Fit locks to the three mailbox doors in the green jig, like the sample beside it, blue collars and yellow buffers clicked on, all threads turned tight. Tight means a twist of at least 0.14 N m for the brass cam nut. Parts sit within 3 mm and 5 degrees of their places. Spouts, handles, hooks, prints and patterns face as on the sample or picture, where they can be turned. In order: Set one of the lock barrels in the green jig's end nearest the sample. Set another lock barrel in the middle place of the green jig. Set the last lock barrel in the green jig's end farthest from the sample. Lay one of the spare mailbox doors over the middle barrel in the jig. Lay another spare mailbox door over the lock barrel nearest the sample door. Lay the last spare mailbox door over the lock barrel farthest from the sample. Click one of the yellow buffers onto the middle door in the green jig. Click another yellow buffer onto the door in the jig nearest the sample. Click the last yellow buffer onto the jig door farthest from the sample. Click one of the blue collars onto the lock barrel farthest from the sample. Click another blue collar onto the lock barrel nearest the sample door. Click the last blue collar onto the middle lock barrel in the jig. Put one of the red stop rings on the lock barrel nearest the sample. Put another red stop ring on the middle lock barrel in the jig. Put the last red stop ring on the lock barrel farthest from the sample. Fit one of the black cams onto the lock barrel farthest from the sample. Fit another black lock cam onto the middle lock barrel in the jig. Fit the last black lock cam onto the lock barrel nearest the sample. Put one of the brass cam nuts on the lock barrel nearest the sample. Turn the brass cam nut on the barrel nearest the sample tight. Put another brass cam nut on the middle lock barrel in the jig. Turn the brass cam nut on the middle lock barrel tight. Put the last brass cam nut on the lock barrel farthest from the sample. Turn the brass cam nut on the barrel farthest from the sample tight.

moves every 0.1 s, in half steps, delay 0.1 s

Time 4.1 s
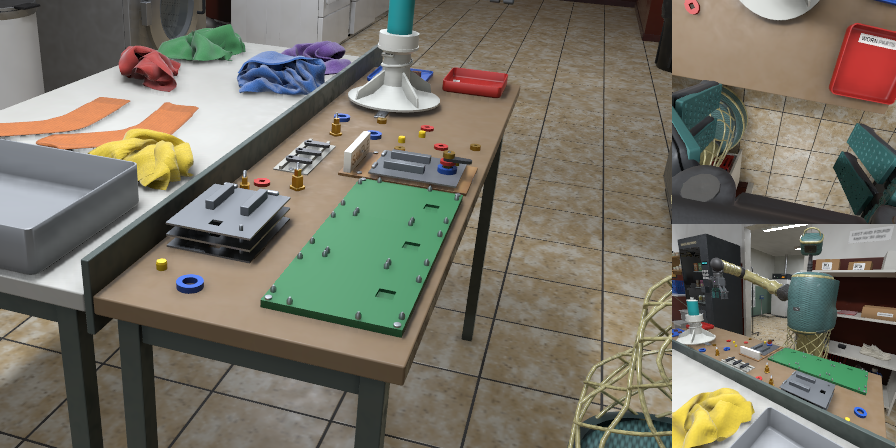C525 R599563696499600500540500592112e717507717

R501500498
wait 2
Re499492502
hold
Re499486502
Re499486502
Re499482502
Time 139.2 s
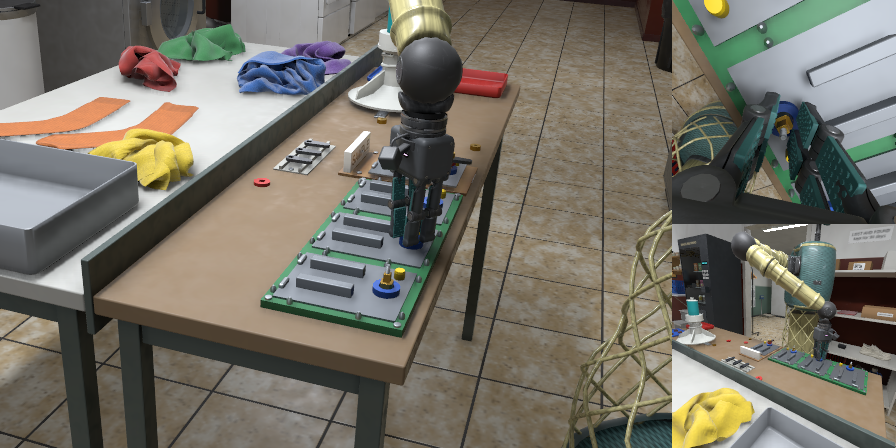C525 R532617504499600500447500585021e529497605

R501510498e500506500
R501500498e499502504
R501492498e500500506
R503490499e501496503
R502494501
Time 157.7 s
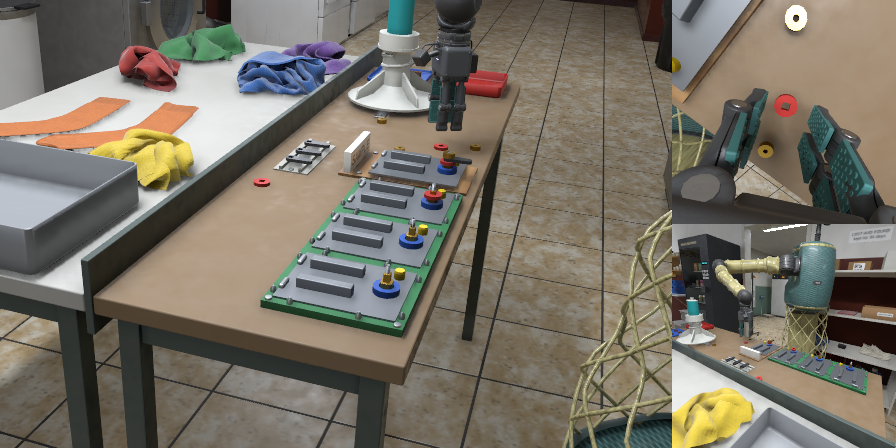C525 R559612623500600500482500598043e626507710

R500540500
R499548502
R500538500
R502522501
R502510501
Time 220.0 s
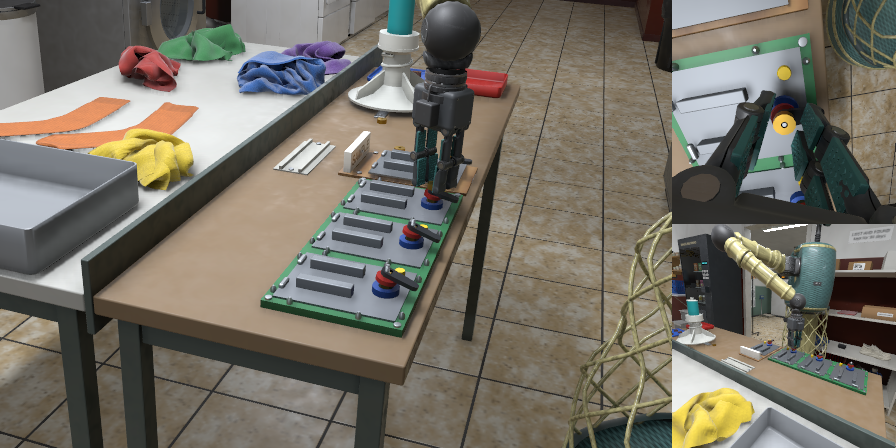C525 R544611541500600500577500436029e540485639

R500498500500456500500
hold
R501500498500498500500
hold
hold
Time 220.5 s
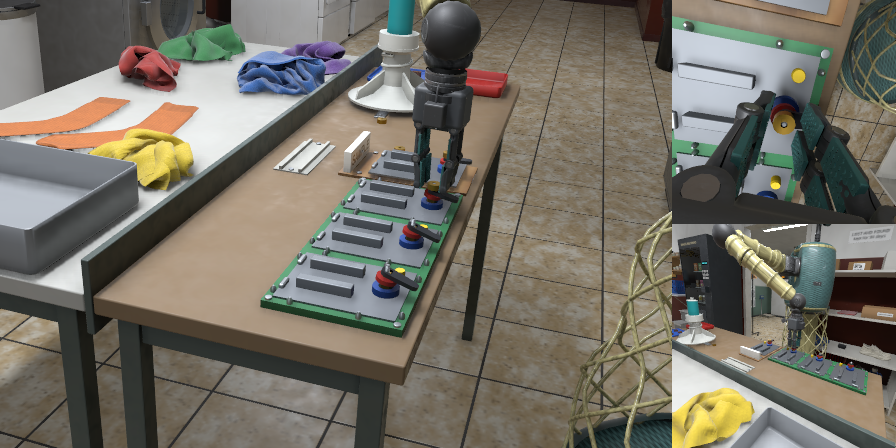C525 R544611541500600500591500459029e539482637

hold
R502500501500500500471
hold
hold
hold
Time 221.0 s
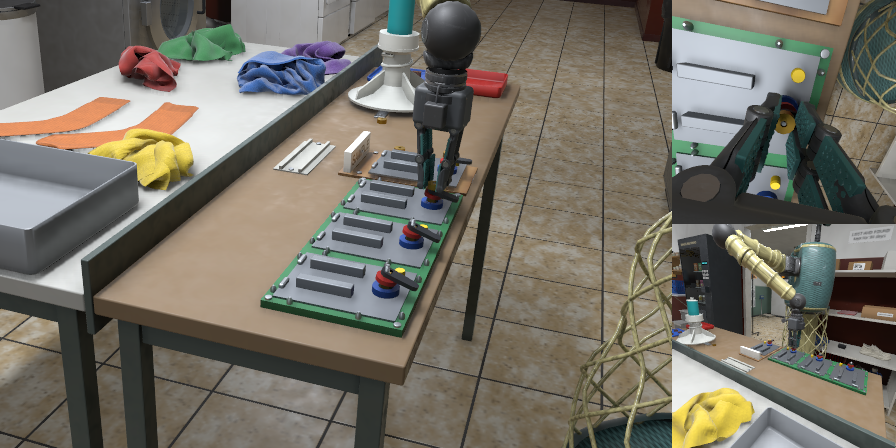C525 R544611541500600500591500459017e539482637

R500498500500510500500
R500498500500536500500e503512509
R500500500500562500500
R500500500502584501500e504522514
R500500500502598501500e505526516
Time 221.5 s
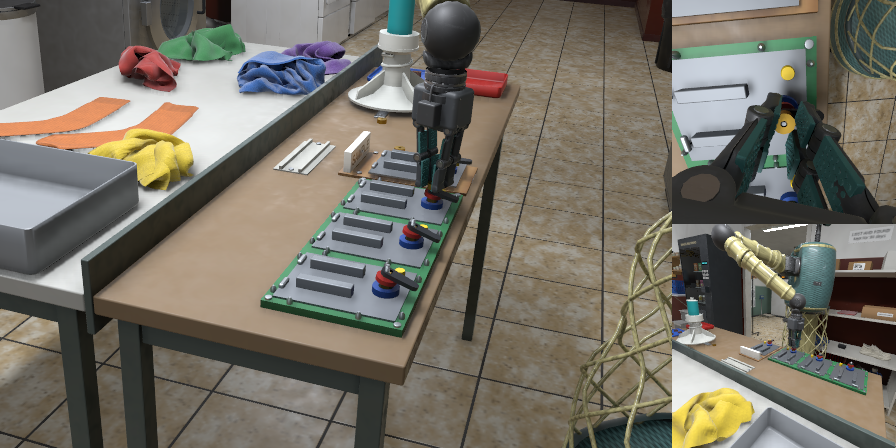C525 R544611541500600500572499431017e539484638

R500500500502602501500e505526516
R500500500502602501500e505524516
R500500500502604501500e505522516
R500500500502604501500e506524515
R500500500502602501500
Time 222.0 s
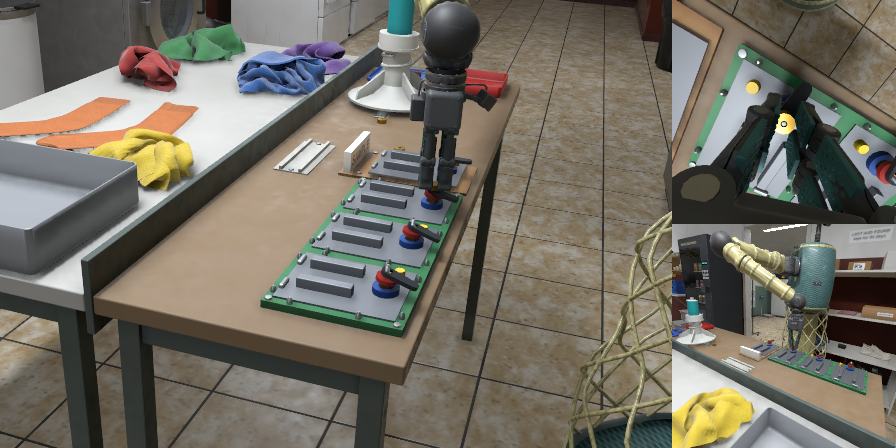C525 R544611541500600500483500401017e541491643

R500500500502602501500e506522515
R500500500502604501500e506528513
R500500500502604501500
R500500500502602501500
R502500501502604501500
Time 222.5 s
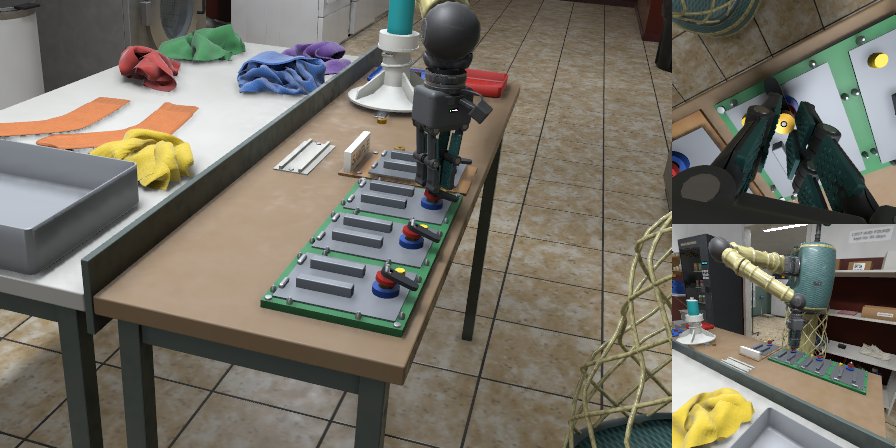C525 R544611541500600500409500459017e543497646

R502500501502604501500e510532516
R500500500502604501500
R500500500500602500500e508526513
R501500498500602500500
R501500498500602500500e508524513
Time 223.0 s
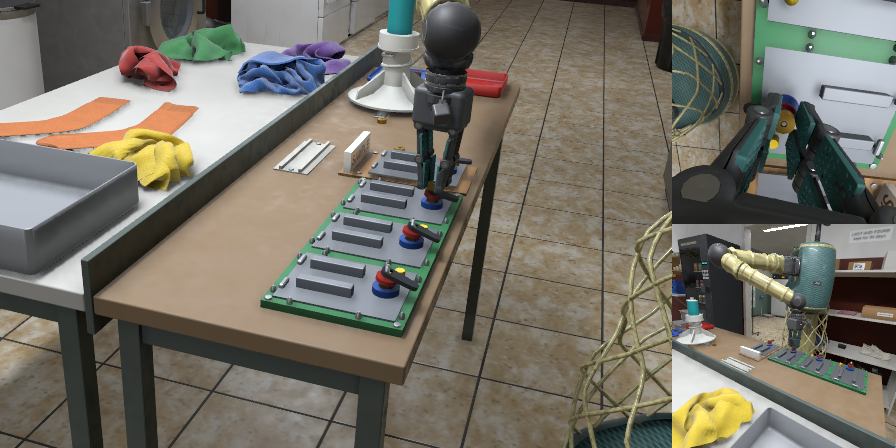C525 R544611541500600500415500553017e545503649

R501500498500604500500
R501500498500602500500e506522506
R501500498500602500500
R501500498500604500500e508522509
R501500498500604500500
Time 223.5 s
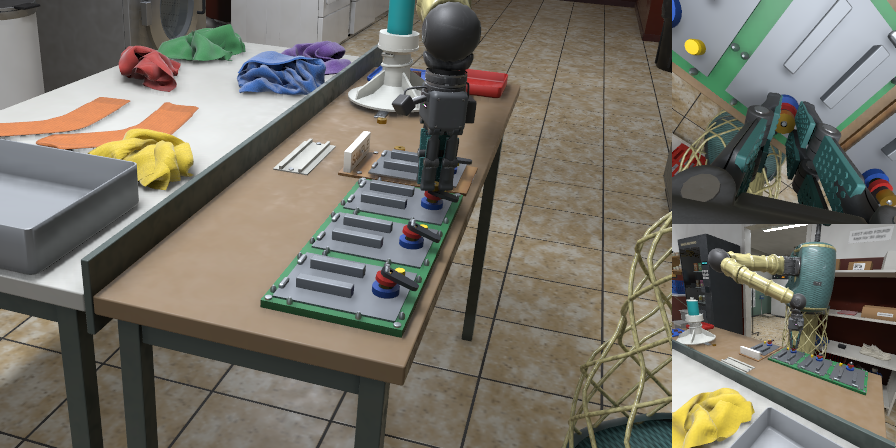C525 R544611541500600500497500600017e546509652

R501500498500602500500e509524511
R501500498500602500500
R501500498500600500500e508520509
R501500498500586500500
R501500498500566500500
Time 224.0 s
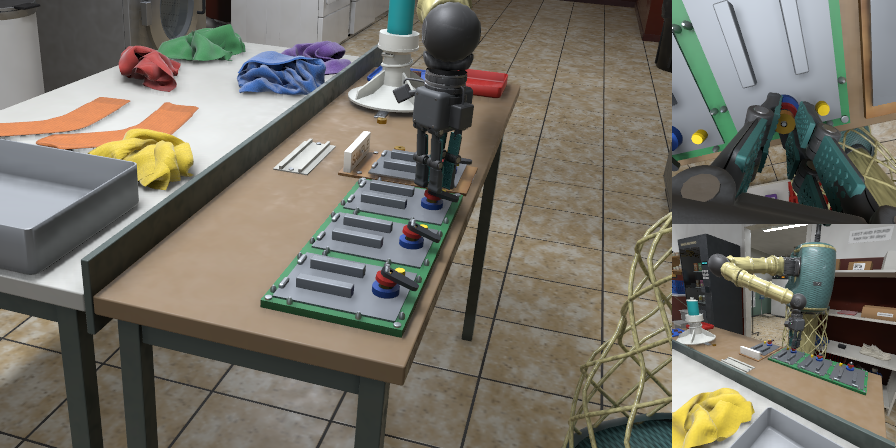C525 R544611541500600500580500560017e548515654

R501500498500536500500
R502500501
Re504506506
hold
hold
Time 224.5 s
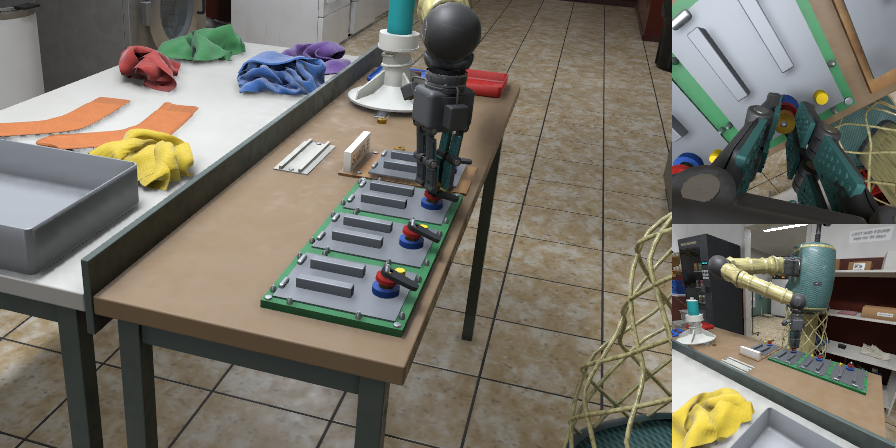C525 R544611541500600500592500540017e549516654

R501500498501500498512
hold
hold
hold
R502498501500494500500
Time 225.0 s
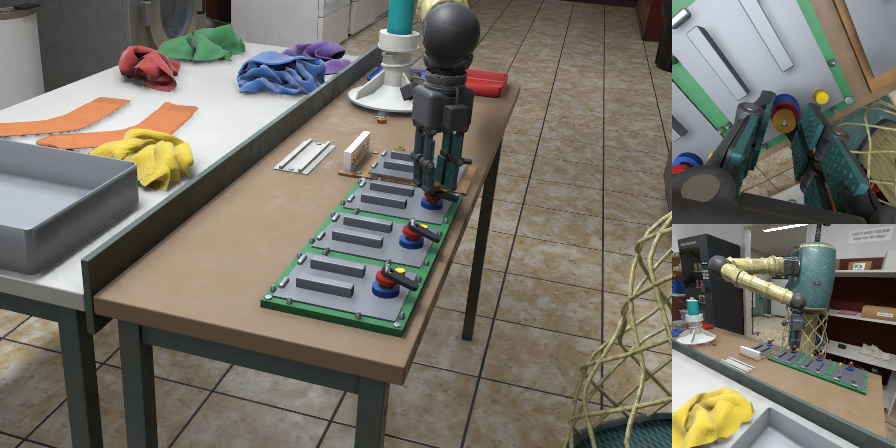C525 R544611541500600500592500540029e549517654

R502498501500470500500
R500500500500442500500e497492497
R501500498500418500500
R501500498500404500500e493484496
R500498500497400501500
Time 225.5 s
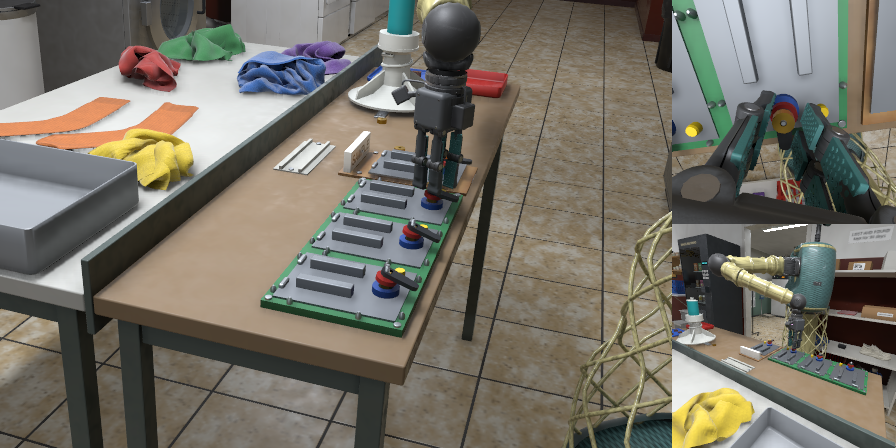C525 R544611541500600500561500579029e548514653

R500498500498398499500e494478494
R500498500500396500500
R500500500500396500500e492478491
R501498498500398500500e494482494
R501498498500398500500
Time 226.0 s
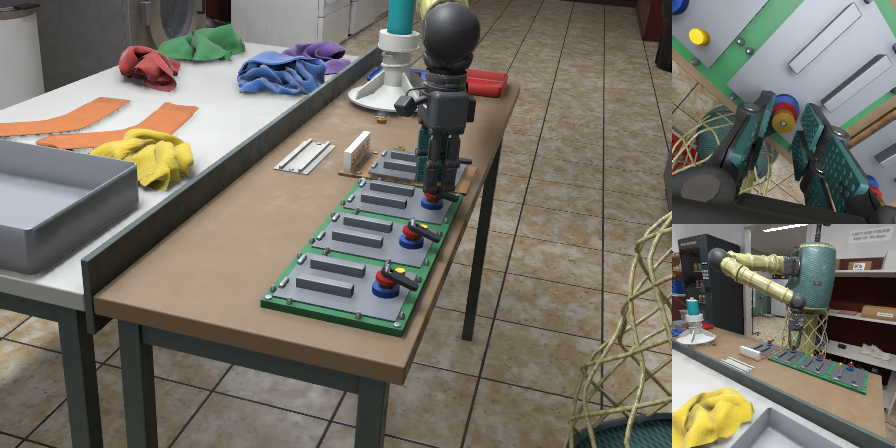C525 R544611541500600500468500595029e546508652

R500500500500398500500e492478491
R500500500500398500500e495482496
R502500501500396500500
R501498498500396500500e492478487
R499498497500396500500
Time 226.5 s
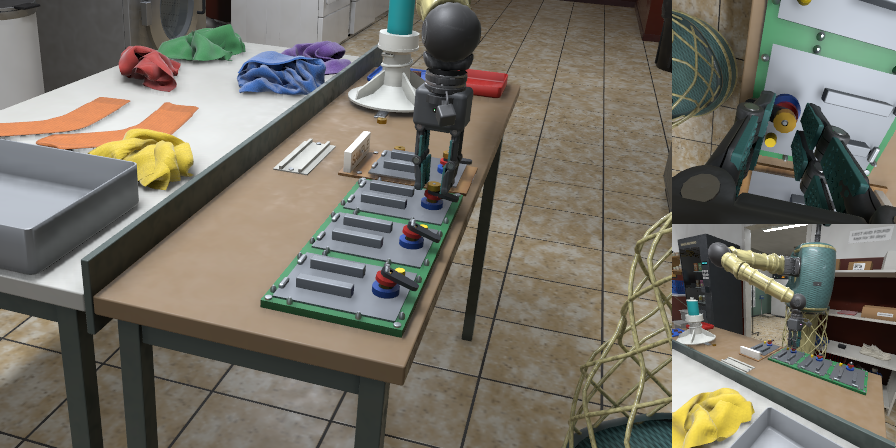C525 R544611541500600500403500526029e544502649

R501500498498398499500e494478492
R500498500498398499500e494484494
R501498503500398500500
R500498500500396500500e493474489
R501500498500396500500e495484490
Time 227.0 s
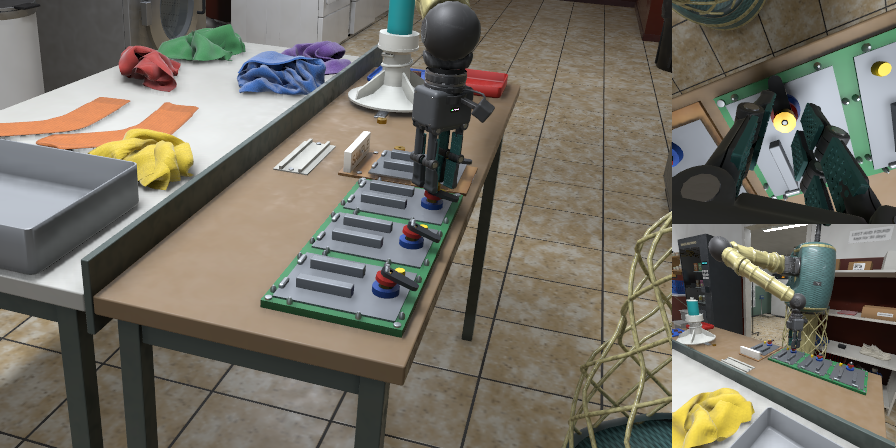C525 R544611541500600500424500435029e542496646

R501500498500398500500
R502500501500398500500e493476483
R500498500498396499500e496476488
R501498498498396499500e496476488
R500498500500396500500e494474485
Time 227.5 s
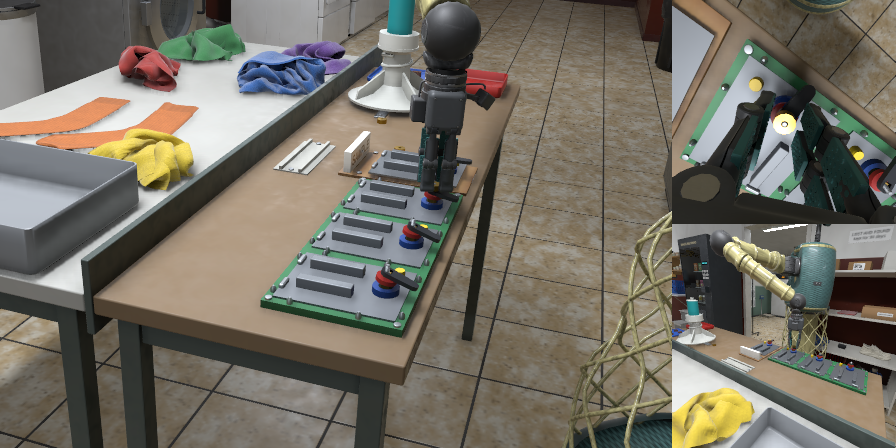C525 R544611541500600500513500401029e541490642

R500498500500398500500e495478484
R500500500500400500500
R500500500500412500500e495478484
R501498498500428500500
R502498501500458500500
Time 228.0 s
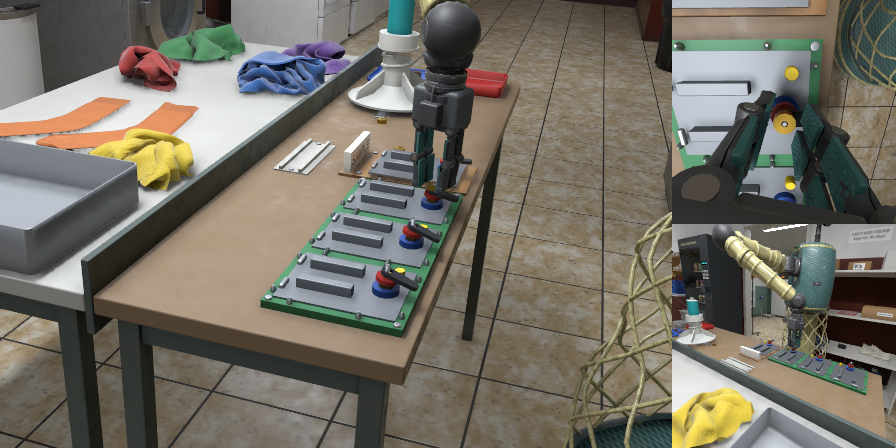C525 R544611541500600500586500449029e539484638

hold
R501500498
hold
hold
hold
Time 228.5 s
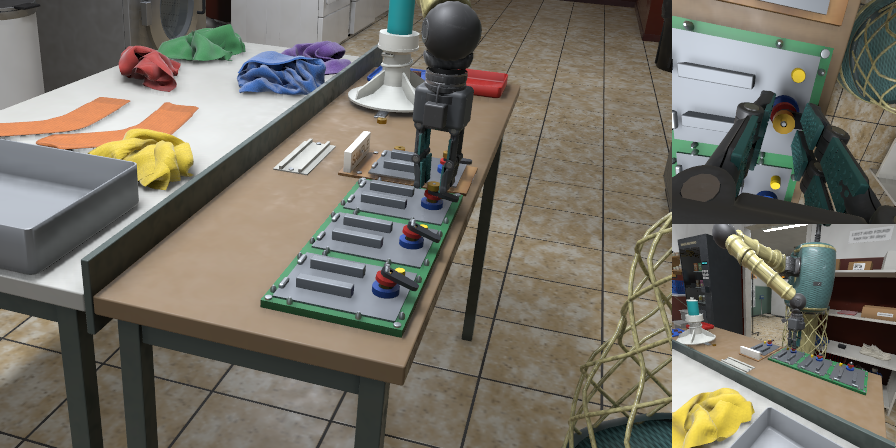C525 R544611541500600500591500459029e539482636

R500500500500500500471
hold
hold
hold
R500498500500512500500e502506507
R500498500500538500500
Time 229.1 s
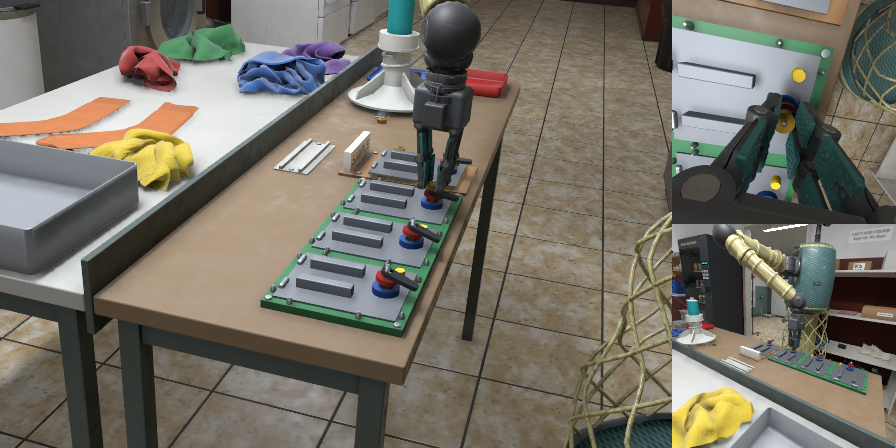C525 R544611541500600500591500459017e539482636

R500500500500566500500e504518514
R502500501502588501500e505528516
R500500500502598501500
R500500500500602500500e506524515
R500500500500602500500e507528517
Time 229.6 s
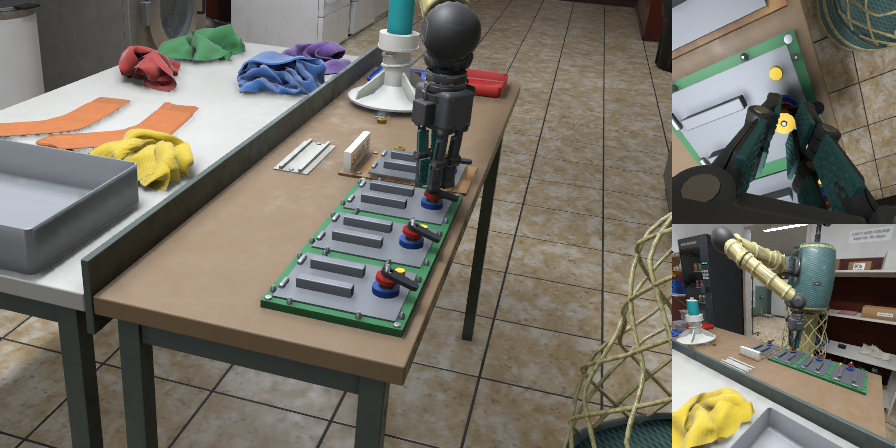C525 R544611541500600500548500412017e540487640

R500500500502602501500e506528519
R500500500502604501500
R500500500502604501500e506522515
R500500500502602501500
R500498500502602501500
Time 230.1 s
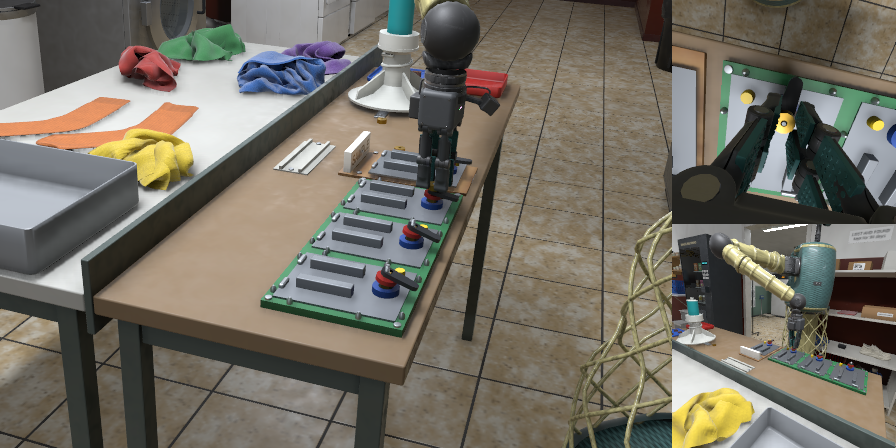C525 R544611541500600500454500411017e542494644

R500500500502604501500e505524510
R502500501502604501500e508530515
R502500501502604501500e508528513
R500500500502602501500
R501500498500602500500e506520508
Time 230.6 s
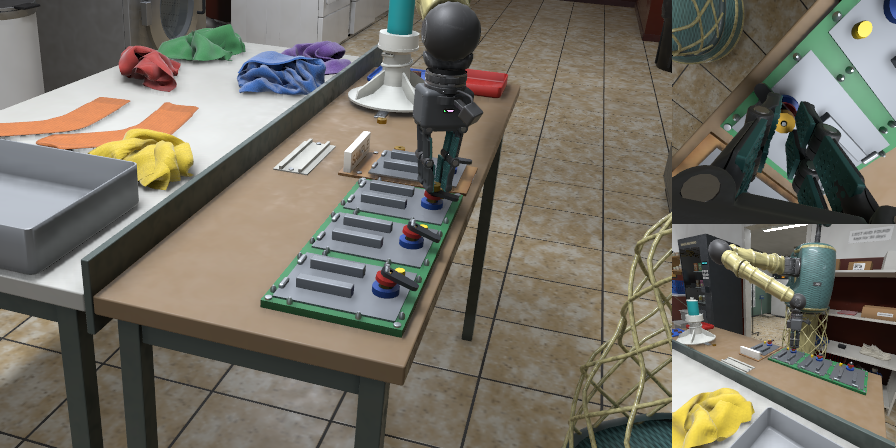C525 R544611541500600500401500490017e544500648

R501500498502604501500
R500500500502604501500e507524511
R501500498500602500500
R500500500500602500500e508520513
R501500498500604500500
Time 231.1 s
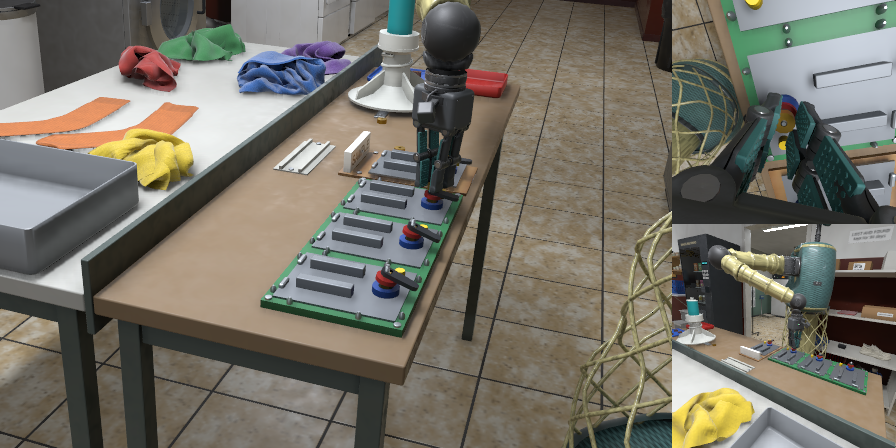C525 R544611541500600500436500577017e545506650

R501500498502602501500e507524511
R500500500502604501500
R502500501500604500500e510524509
R502500501500604500500
R502500501500602500500e507518504
